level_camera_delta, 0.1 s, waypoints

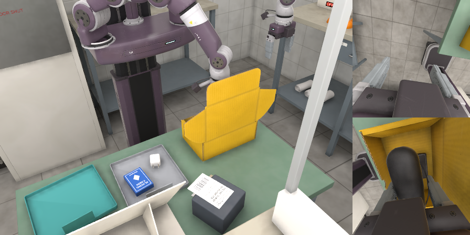R 117 636 840, 0 100 0, 45 0 -89, 69. L 390 529 1098, 0 100 0, -89 0 -46, 94. Base. Camera 1579, -4 61 79, 100 7 0

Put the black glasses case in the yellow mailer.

R499561499499500500490 L500499500500500500500 B500501500
